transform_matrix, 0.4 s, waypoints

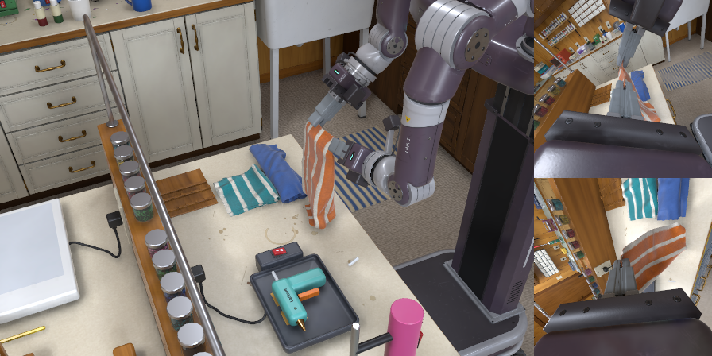R 435 -33 1048, 72 1 -69, -69 -1 -72, 3. L 434 66 1045, 15 -96 -24, -79 3 -61, 3. Base. Camera 888 925 1780, -25 -72 -64, -93 36 -4
right matrix: 0.015 -0.692 0.722 0.435 -1.000 -0.013 0.009 -0.033 0.003 -0.722 -0.692 1.048; gripper: 0.003
left matrix: -0.593 -0.791 0.151 0.434 -0.285 0.031 -0.958 0.066 0.753 -0.611 -0.244 1.045; gripper: 0.003
base: 0.000 0.000 0.000

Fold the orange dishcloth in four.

right matrix: 0.015 -0.718 0.696 0.407 -1.000 -0.015 0.006 -0.033 0.006 -0.696 -0.718 1.059; gripper: 0.000
left matrix: -0.571 -0.812 0.123 0.406 -0.256 0.034 -0.966 0.065 0.780 -0.583 -0.227 1.056; gripper: 0.004
